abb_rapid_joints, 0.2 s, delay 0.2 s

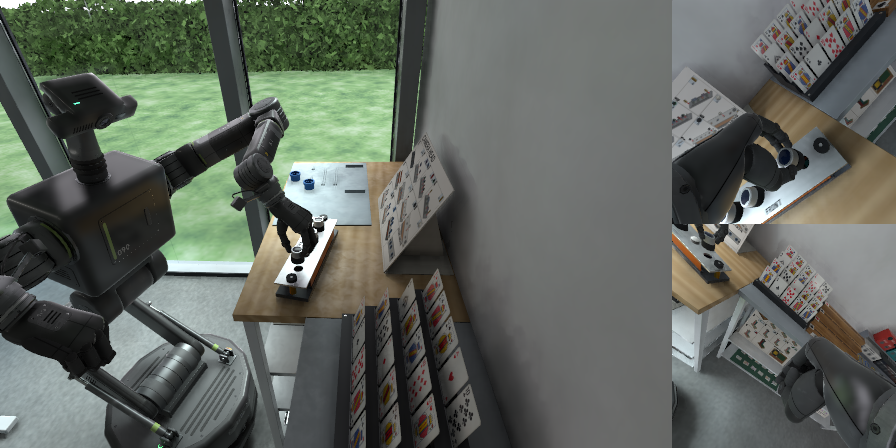R joints 121 93 -78 137 -83 80 -152, 344 -309 166, 0 0 -100, 94 33 0, 0, tips 21 44 80, 17 48 125, 6 43 74, -10 40 66, -22 39 59. L joints 127 40 -108 118 73 -73 81, 498 119 114, -2 0 -100, -100 1 2, 24, tips 15 -26 124, 24 -64 125, 6 -66 125, -10 -43 56, -22 -42 51. Torso joints 182. Base. Camera 837 -506 654, -29 78 -55, 94 33 -3
T_ROB_R: MoveAbsJ [121.1,93.3,-78.3,137.3,-82.5,80.3,-152.2], vmax, fine, tool0;
T_ROB_R: g_MoveTo 0.0;
T_ROB_R: Set_thumb [21.2,44.0,80.3];
T_ROB_R: Set_index [17.2,47.9,124.5];
T_ROB_R: Set_middle [6.1,43.2,74.3];
T_ROB_R: Set_ring [-10.1,40.0,65.9];
T_ROB_R: Set_little [-22.1,39.0,59.4];
T_ROB_L: MoveAbsJ [127.5,39.9,-107.9,118.3,73.1,-72.6,81.3], vmax, fine, tool0;
T_ROB_L: g_MoveTo 24.0;
T_ROB_L: Set_thumb [15.1,-26.3,124.3];
T_ROB_L: Set_index [23.8,-64.3,125.2];
T_ROB_L: Set_middle [6.0,-66.2,125.0];
T_ROB_L: Set_ring [-9.8,-43.1,55.7];
T_ROB_L: Set_little [-22.0,-41.5,50.5];
Set_torso [182.4];
Set_base [0.0,0.0,0.0];

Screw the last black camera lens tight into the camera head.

T_ROB_R: MoveAbsJ [121.1,93.4,-78.3,137.3,-82.4,80.2,-152.3], vmax, fine, tool0;
T_ROB_R: Set_thumb [21.0,44.3,80.2];
T_ROB_R: Set_index [17.0,47.9,124.9];
T_ROB_R: Set_middle [6.0,43.0,74.5];
T_ROB_R: Set_ring [-10.0,39.9,66.3];
T_ROB_R: Set_little [-22.2,38.6,59.4];
T_ROB_L: MoveAbsJ [126.2,38.7,-108.7,118.3,71.4,-72.5,84.3], vmax, fine, tool0;
T_ROB_L: g_MoveTo 9.6;
T_ROB_L: Set_thumb [16.1,-41.3,120.3];
T_ROB_L: Set_index [22.8,-56.3,123.2];
T_ROB_L: Set_middle [6.0,-57.1,122.1];
T_ROB_L: Set_ring [-9.9,-43.3,55.4];
T_ROB_L: Set_little [-21.7,-41.5,50.6];
Set_base [0.0,0.1,0.0];
